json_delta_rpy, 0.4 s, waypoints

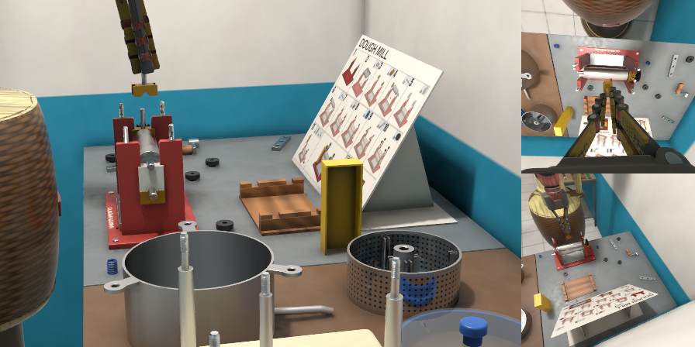R 357 -18 278, 17 0 -99, 0 100 0, 7. Camera 126 -1412 523, 28 91 -30, 95 -30 -1

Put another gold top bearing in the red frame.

{"arm": {"position": {"x": -11.8, "y": -81.7, "z": -22.9}, "rotation": {"roll": -0.6, "pitch": -0.1, "yaw": -5.8}, "grip": 0.00}}
